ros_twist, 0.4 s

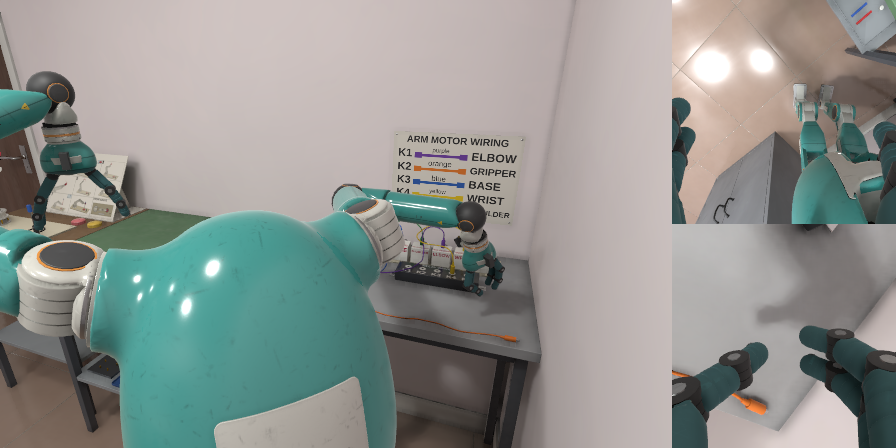R 137 -636 912, 6 -40 -91, -1 -92 40, 22, tips 0 -20 145, 12 19 147, -12 19 146. L 366 244 1179, 0 0 -100, 0 -100 0, 126, tips 0 75 145, 12 -74 147, -12 -74 147. Base. Camera -541 104 1453, 85 -39 -36, -42 -91 -1

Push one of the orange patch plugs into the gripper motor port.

right_twist: {linear: {x: -0.098, y: 0.012, z: -0.010}, angular: {x: 0.37, y: 0.10, z: 0.58}}
right_gripper: {position: 0.022}
right_thumb: {thumb_x: 0.000, thumb_y: 0.000, thumb_z: 0.000}
right_index: {index_x: 0.000, index_y: 0.000, index_z: 0.000}
right_middle: {middle_x: 0.000, middle_y: 0.000, middle_z: 0.000}
left_twist: {linear: {x: 0.000, y: 0.000, z: 0.000}, angular: {x: 0.00, y: 0.00, z: 0.00}}
left_gripper: {position: 0.126}
left_thumb: {thumb_x: 0.000, thumb_y: 0.000, thumb_z: 0.000}
left_index: {index_x: 0.000, index_y: 0.000, index_z: 0.000}
left_middle: {middle_x: 0.000, middle_y: 0.000, middle_z: 0.000}
cmd_vel: {linear: {x: 0.000, y: 0.000}, angular: {z: 0.000}}
